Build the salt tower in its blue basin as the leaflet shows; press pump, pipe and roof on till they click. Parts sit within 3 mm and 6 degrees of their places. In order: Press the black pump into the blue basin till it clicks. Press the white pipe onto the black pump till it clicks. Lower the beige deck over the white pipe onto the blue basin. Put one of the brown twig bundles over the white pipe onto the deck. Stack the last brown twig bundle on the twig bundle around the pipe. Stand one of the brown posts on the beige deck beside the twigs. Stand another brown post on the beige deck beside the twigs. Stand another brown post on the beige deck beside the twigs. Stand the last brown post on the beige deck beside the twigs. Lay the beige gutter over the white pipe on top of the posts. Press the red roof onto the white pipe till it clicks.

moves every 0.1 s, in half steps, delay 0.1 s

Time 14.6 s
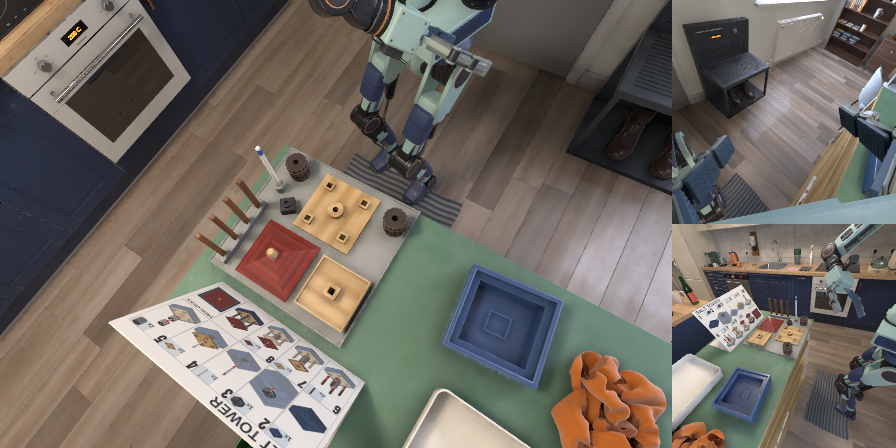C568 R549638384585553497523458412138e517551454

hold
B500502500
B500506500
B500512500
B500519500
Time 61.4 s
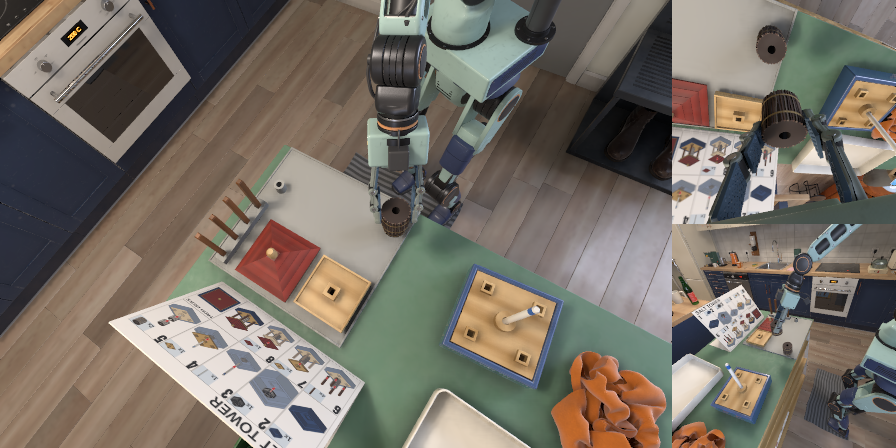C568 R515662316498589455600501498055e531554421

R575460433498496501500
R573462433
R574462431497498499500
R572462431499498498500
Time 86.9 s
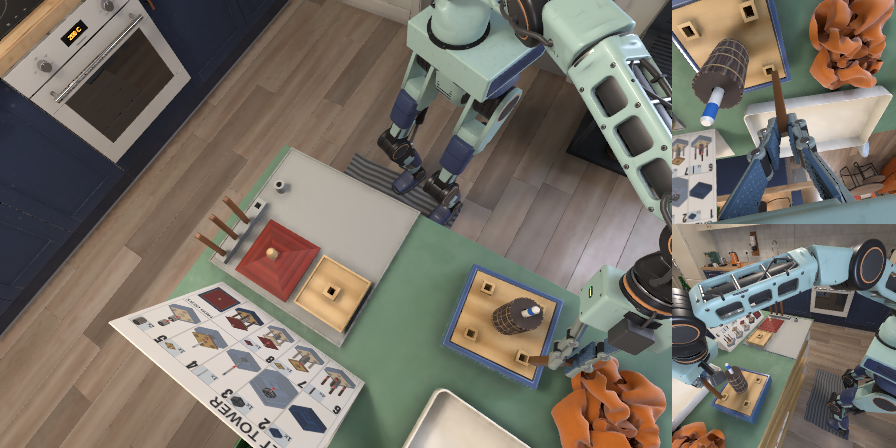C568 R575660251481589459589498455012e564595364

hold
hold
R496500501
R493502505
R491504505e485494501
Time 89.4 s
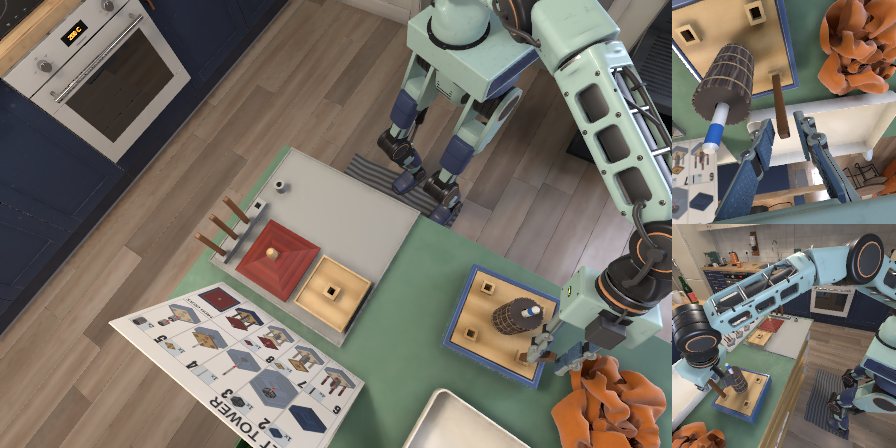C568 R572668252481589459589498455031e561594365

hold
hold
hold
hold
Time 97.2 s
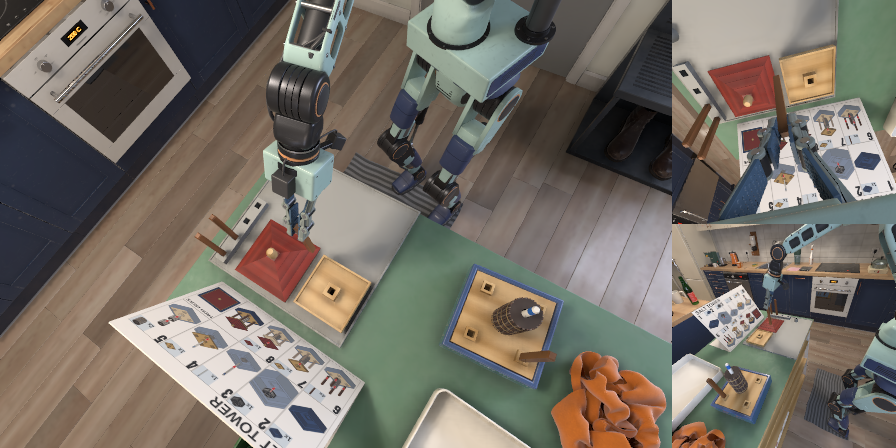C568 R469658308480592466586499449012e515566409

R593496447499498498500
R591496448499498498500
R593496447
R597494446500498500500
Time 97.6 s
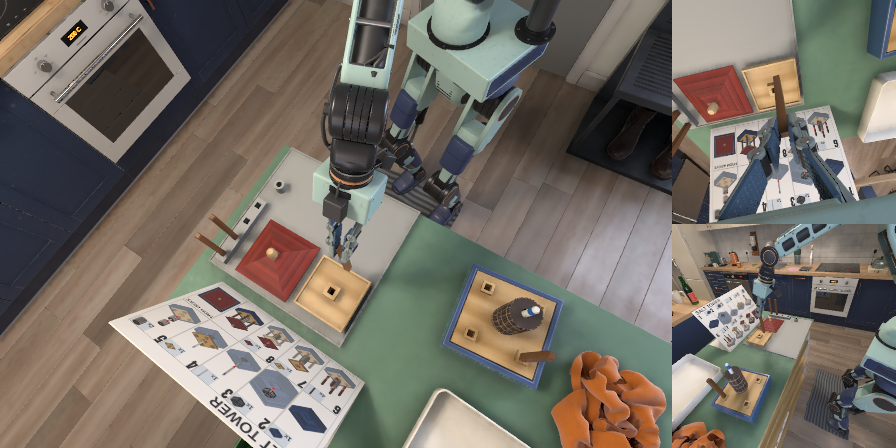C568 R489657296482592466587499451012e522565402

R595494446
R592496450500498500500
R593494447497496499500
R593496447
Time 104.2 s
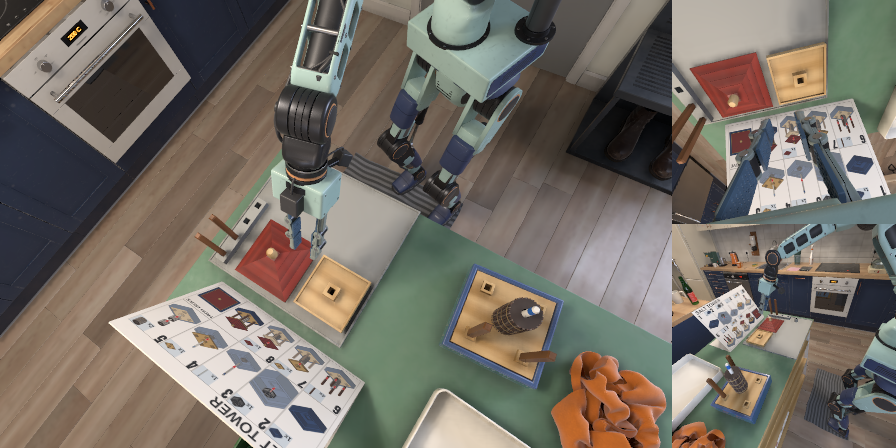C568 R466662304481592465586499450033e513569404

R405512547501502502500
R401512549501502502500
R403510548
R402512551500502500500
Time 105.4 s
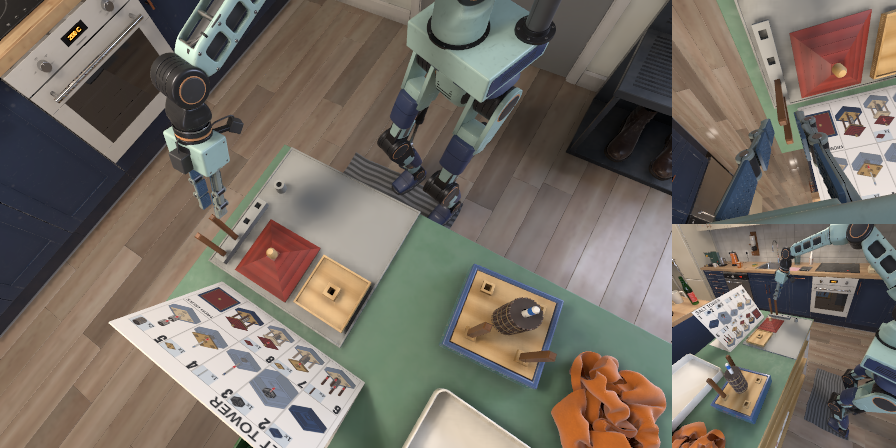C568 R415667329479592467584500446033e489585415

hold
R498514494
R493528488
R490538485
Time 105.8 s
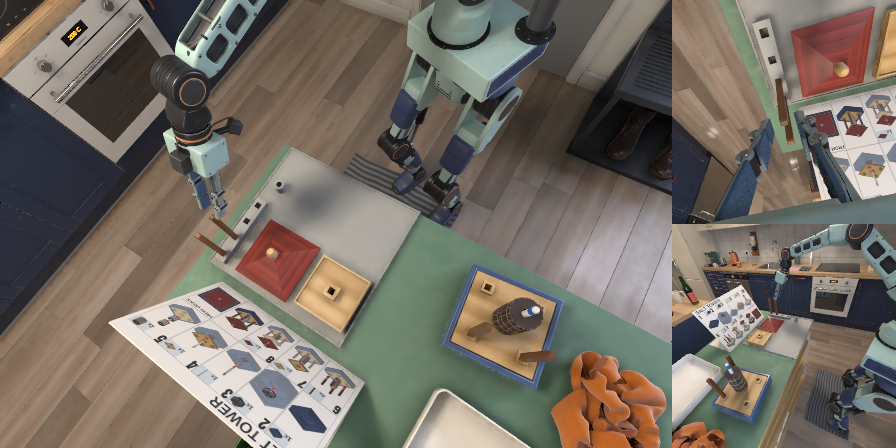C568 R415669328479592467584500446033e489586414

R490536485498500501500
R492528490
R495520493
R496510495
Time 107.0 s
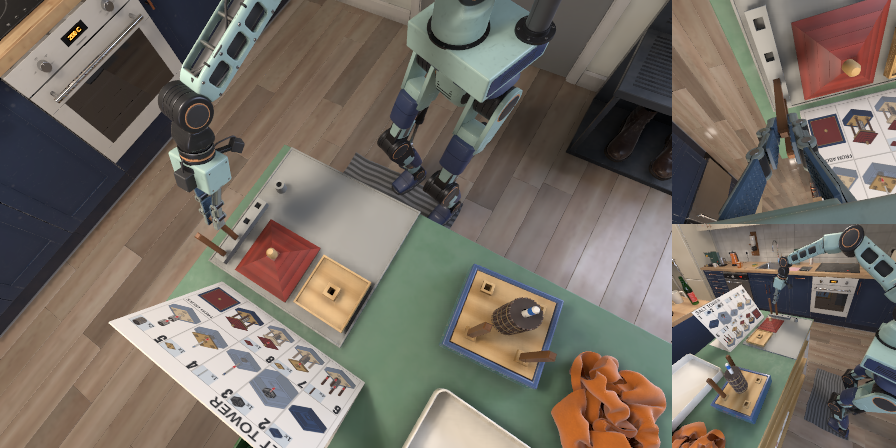C568 R413678325479592466584500446013e486592411

hold
hold
hold
R500478500
R500454500
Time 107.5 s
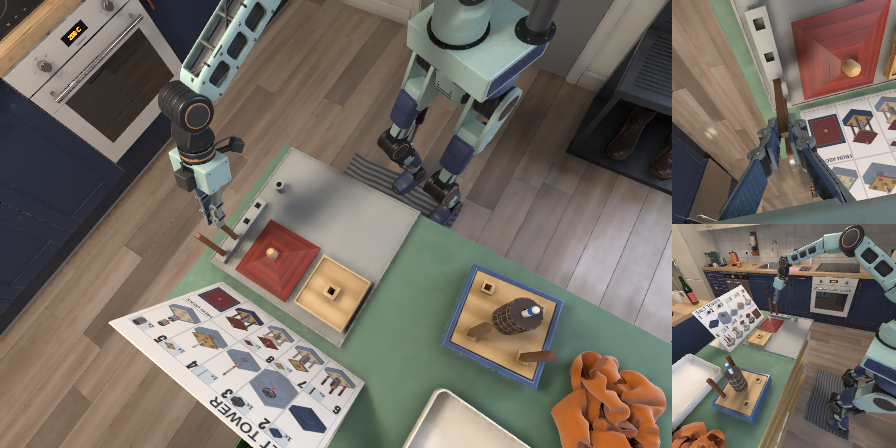C568 R413678325479592466584499446012e486592411

R508426499
R521414494
R551424487
R578444481
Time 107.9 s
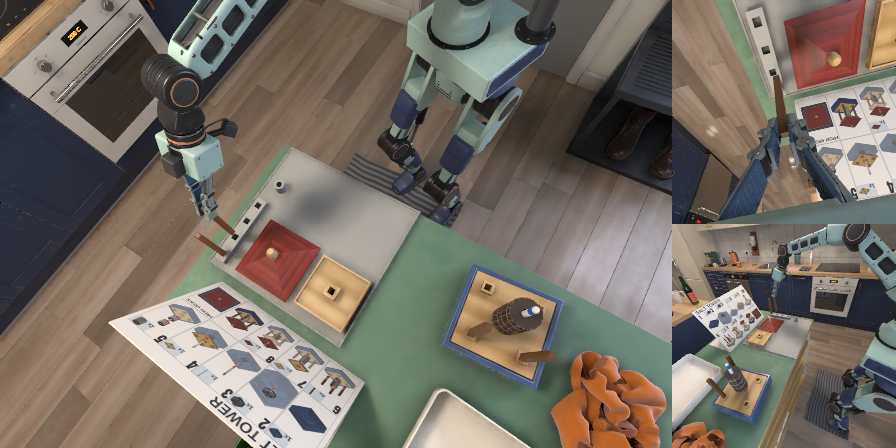C568 R416661324479591466584500446012e490587411

R596462476500498500500
R599470475
R600476475501498497500
R600478475
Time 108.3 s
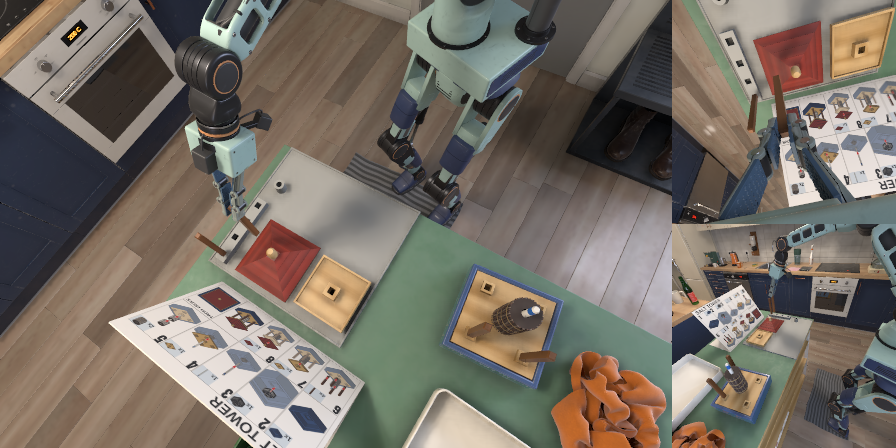C568 R437653319479591465585500447012e501574413

R600480475501498497500
R600482476
R601484474500498500500e544472502
R601488474
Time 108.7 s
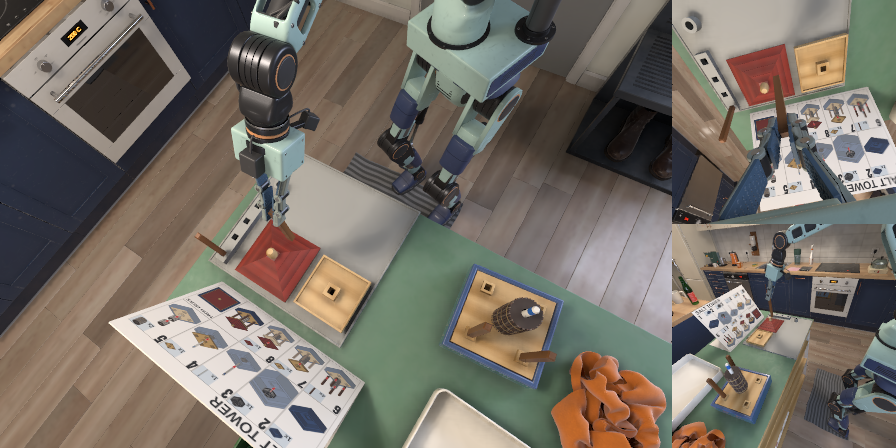C568 R459649314480592465585499448012e512565413

R602490476502498499500
R604492475501496497500
R601496474
R601498474
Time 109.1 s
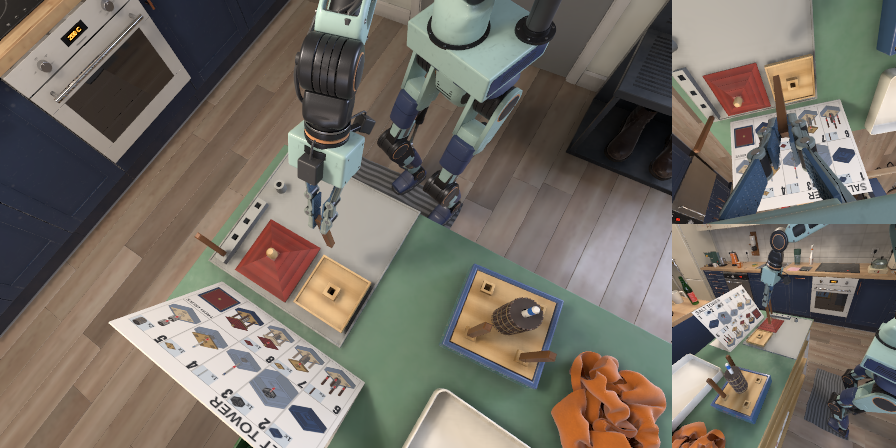C568 R481647308481592465586499450012e522560413

R603500473500498500500
R602502476
R604506475499498498500
R601504474499498498500
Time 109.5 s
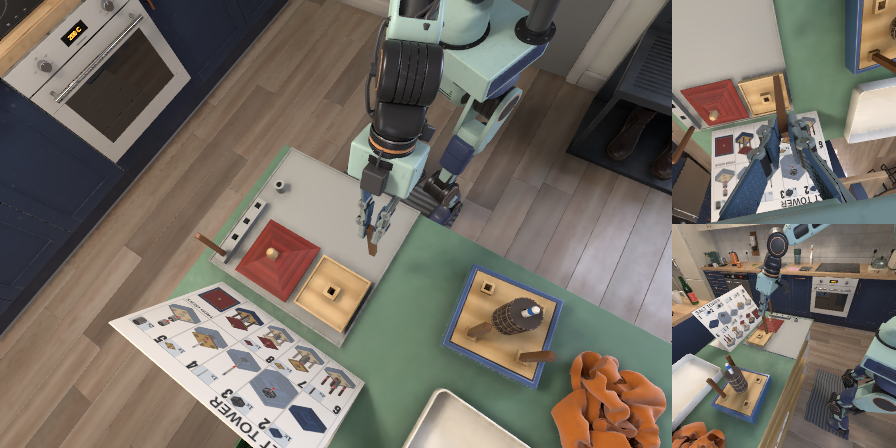C568 R504648303481592465587499450012e531558410

R604506475
R602506476502498499500
R603506473500496500500
R603506473
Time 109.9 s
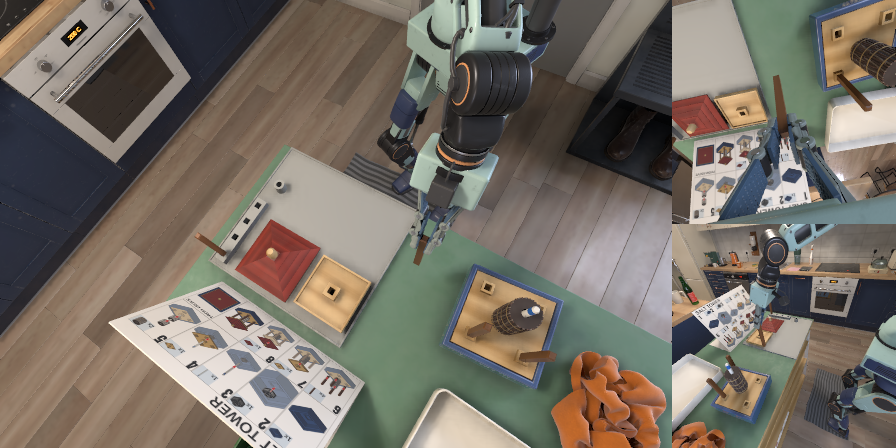C568 R526649297482592465587499452012e537558406

R604506475
R604506475499498498500
R601506474
R601506474500498500500
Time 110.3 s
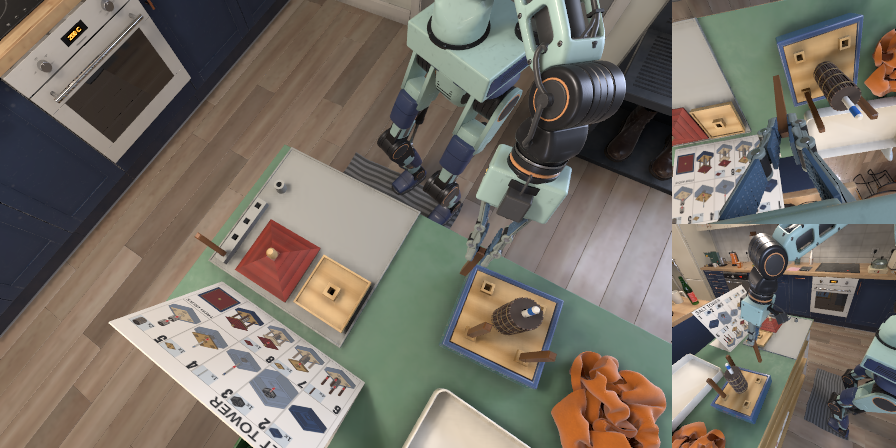C568 R549650292483592465588498453012e544560400

R603506473500498500500e529522459
R604506475e531524458
R601506474500498500500
R599508473
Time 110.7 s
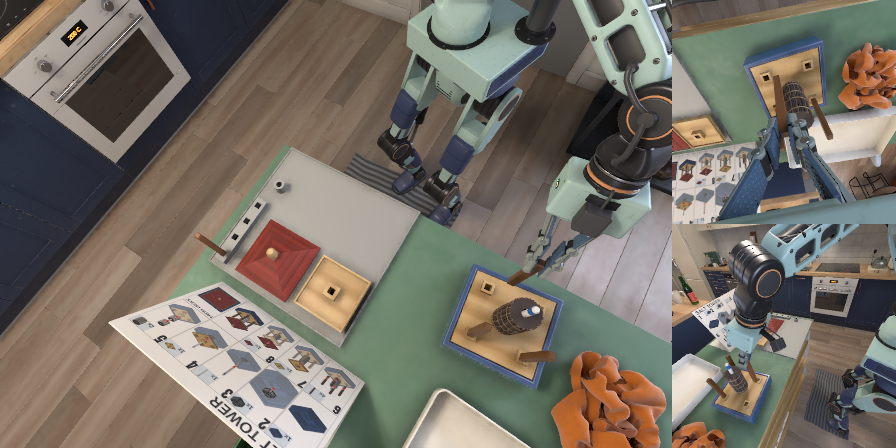C568 R572652287483592465589499454012e551564391

R585520465499498498500
R563530457497498499500
R527532458
R502528467
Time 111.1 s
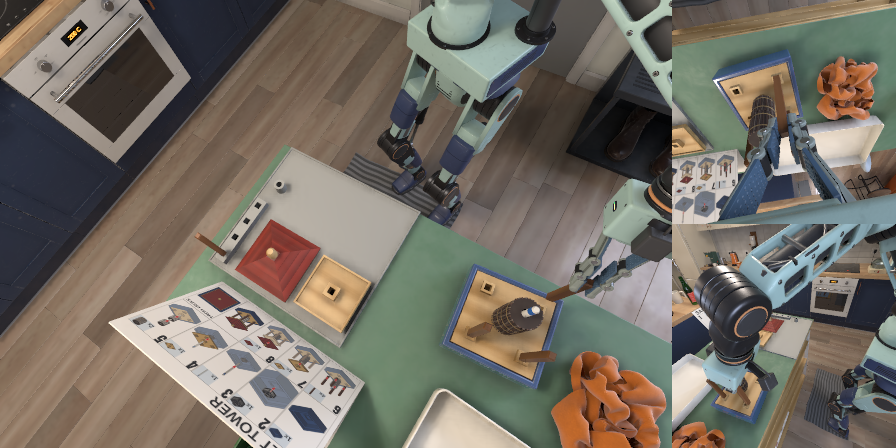C568 R588656279484592465589498455012e559572381

R491518478
R491512487
hold
R499502498
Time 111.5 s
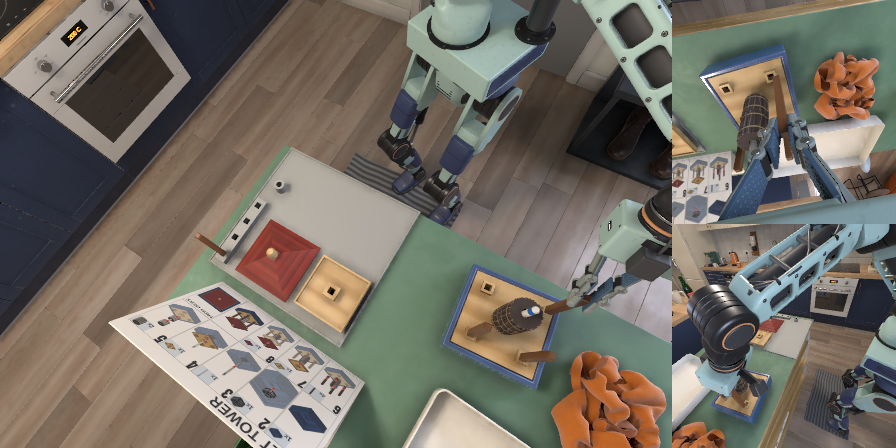C568 R587660275484592465589498455012e560577377

hold
R500500500
hold
R494502502
R491504505
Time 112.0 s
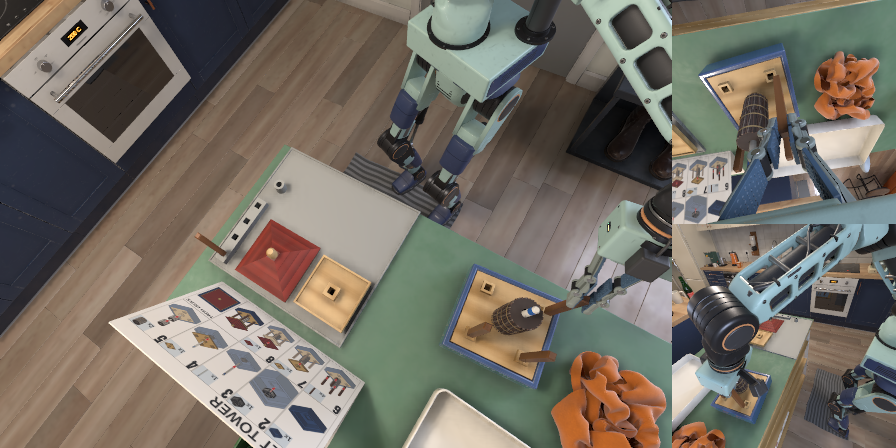C568 R587660274484592464589498455012e560577377

R491504505
R491504505
R491504505
R493504505
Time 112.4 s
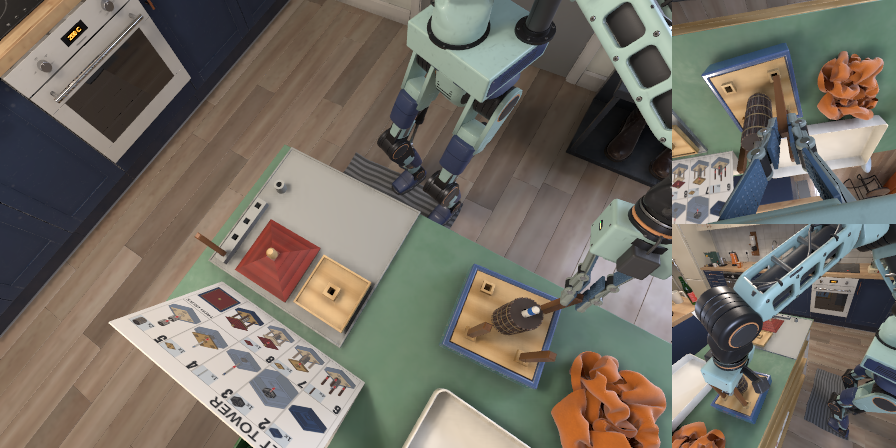C568 R585661276484592464589498455012e559576378

R496506501
R498510501
R500512500
R500510500
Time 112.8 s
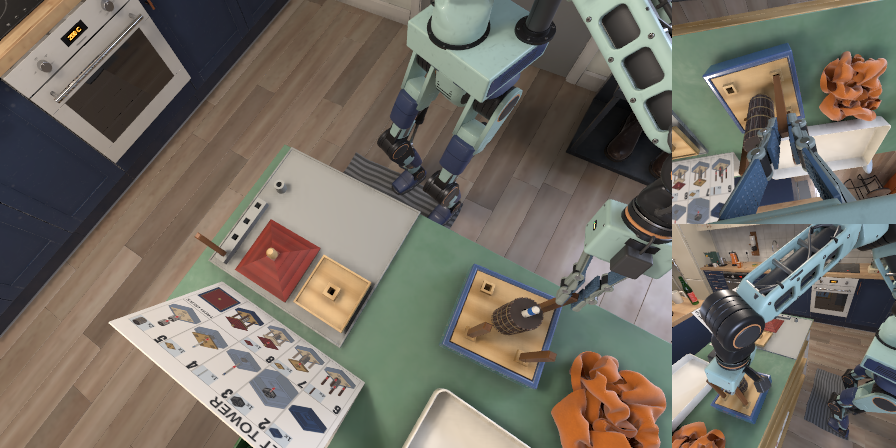C568 R584663276484592464589498455012e559576378

R500510500
R500512500
R500512500
R500512500
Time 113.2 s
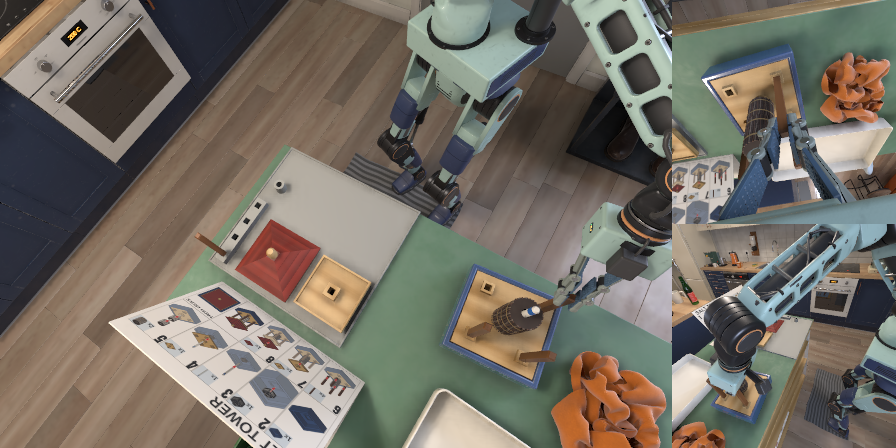C568 R584665276484592464589498455012e559576377

R500512500
R500510500
R500506500
hold
hold
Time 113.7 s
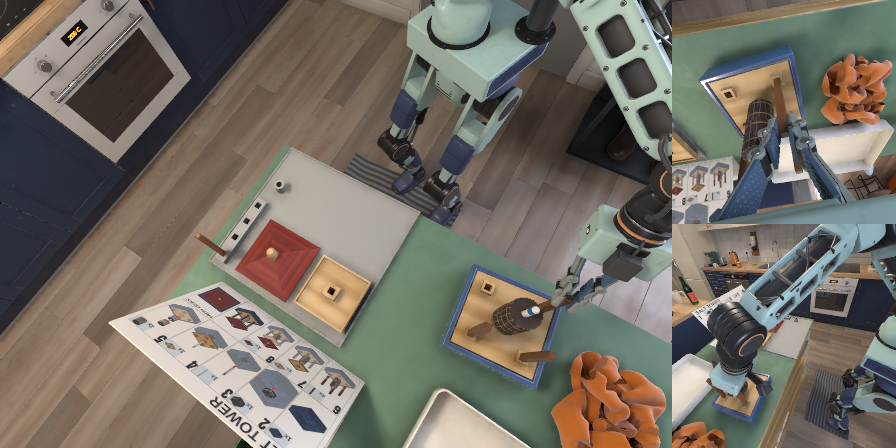C568 R584667276484592464589498455012e559577377

R500500500
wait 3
R500502500500500500519
R500504500
R500506500
hold
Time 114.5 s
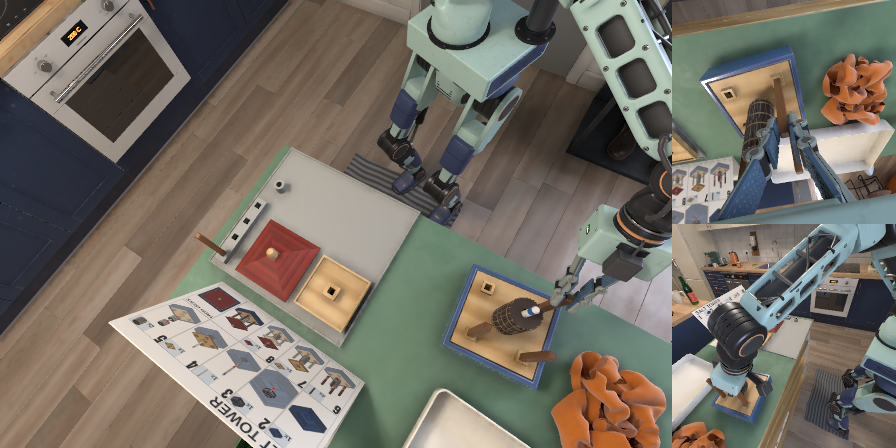C568 R584667276484592464589498455019e559577377

hold
hold
hold
hold
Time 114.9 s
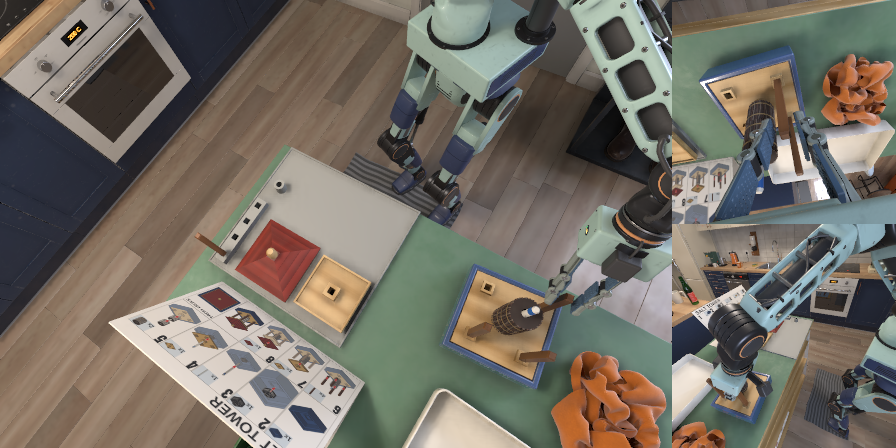C568 R584668276484592464589498455031e559577377

R503480507
R506458515501500502505
R504432528
R495420536
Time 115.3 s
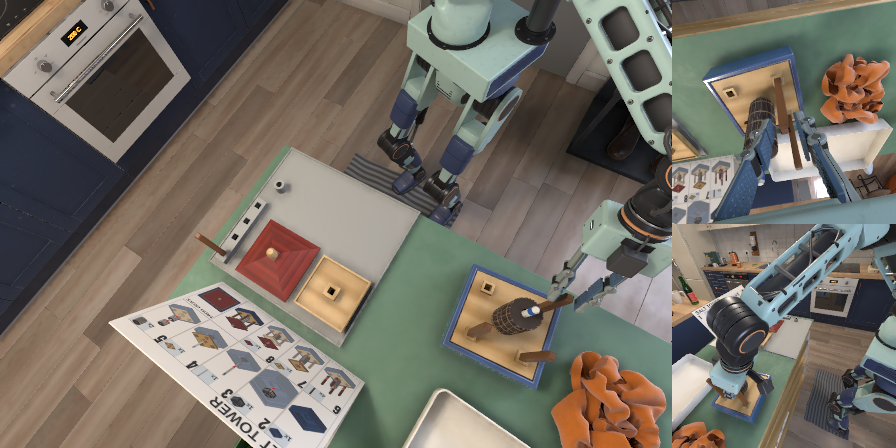C568 R584663278484592464589498455034e559575379

R461432538500500500497
R428454536500502500500
R406484530500502500500
R400502524498502501500
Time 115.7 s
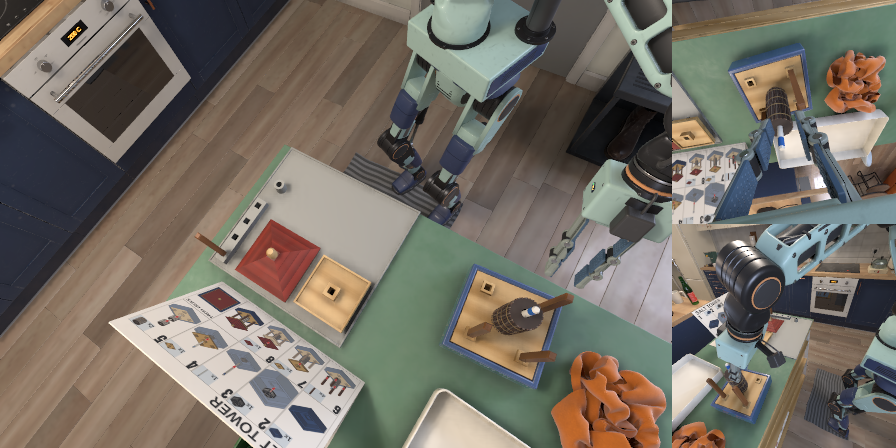C568 R577650286483592464589498455033e555565389

R396510521
R398510520499502503500
R396512521
R397512522498502501500
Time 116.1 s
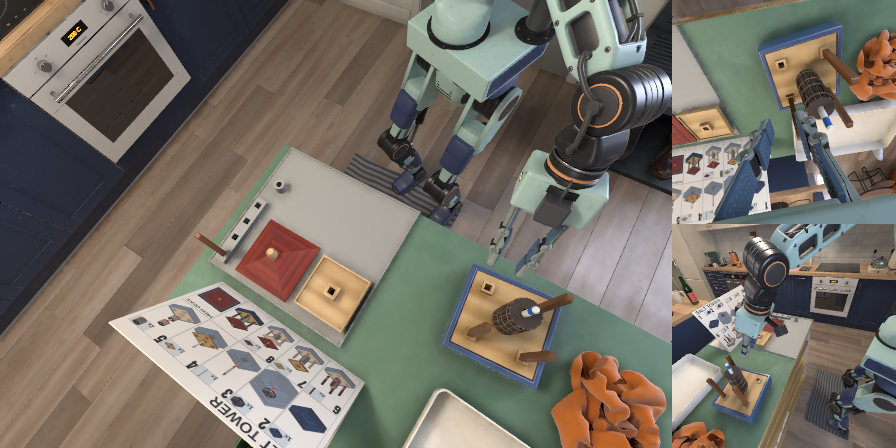C568 R555651290482591462589498454033e547560398

R395512521498502501500
R399512522499502503500
R401512521e464498518
R400512519498502501500
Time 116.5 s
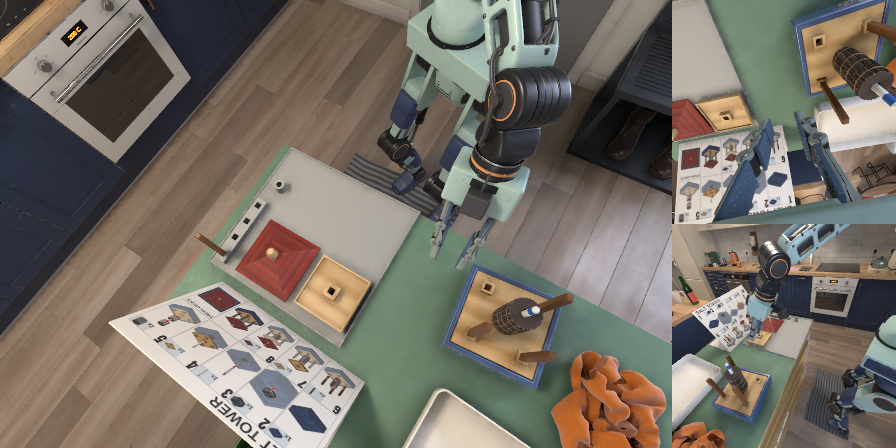C568 R532653294481590461588499453033e541558403

R396512521498504501500
R396512521
R398510520499502503500
R396512521
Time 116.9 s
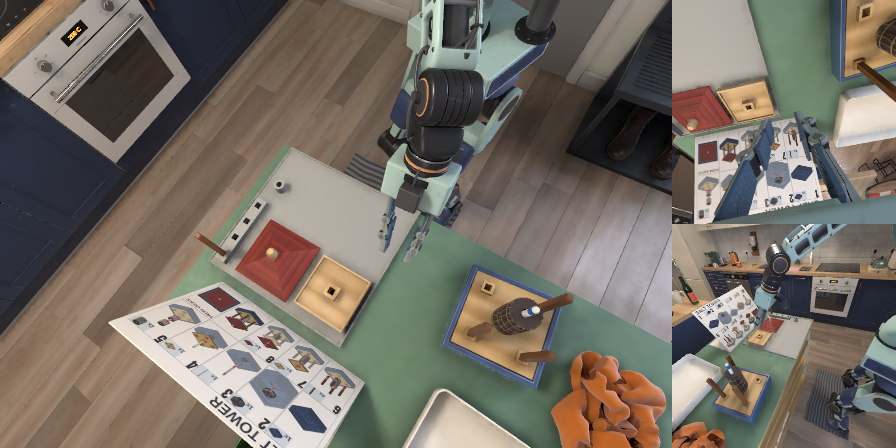C568 R510656299479590461587499451033e533559406

R401512521498502501500
R396512521496502501500
R399512522
R398512520499502503500
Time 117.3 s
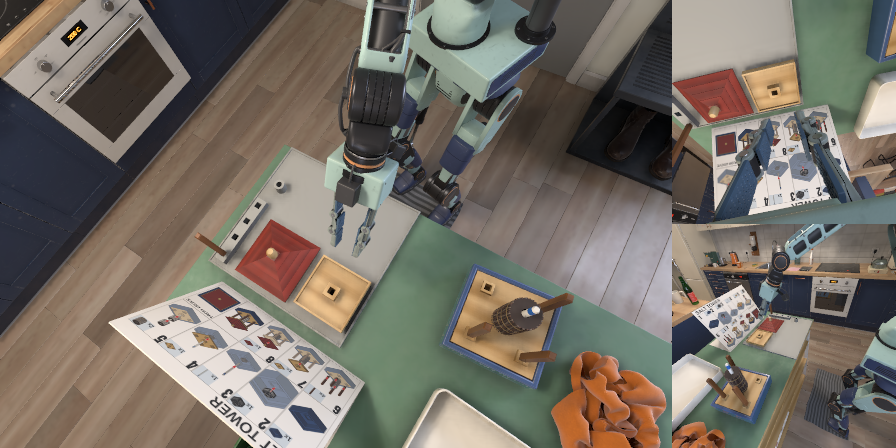C568 R487658303478589459587499450033e524561409

R398512520499502503500
R398512520496502501500
R399510522496502501500
R397512522499502503500
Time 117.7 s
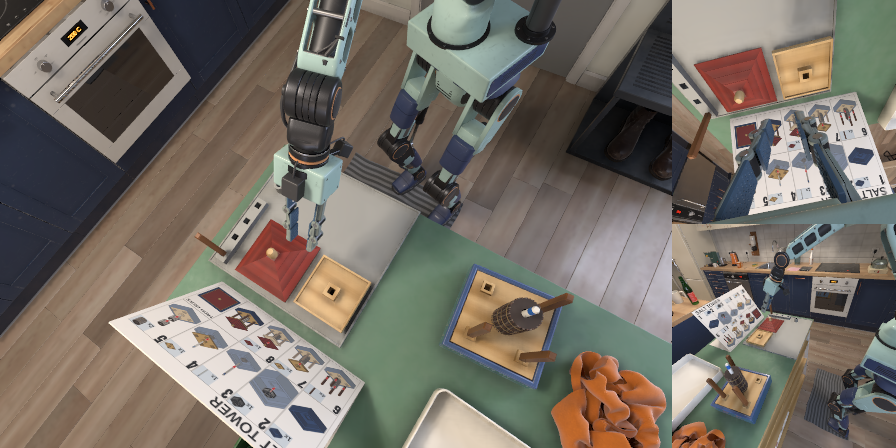C568 R465661307477588458586499449033e514566410

R400512519499502503500e446534510
R398512520497502503500
R397512522496502501500
R399512522496502501500
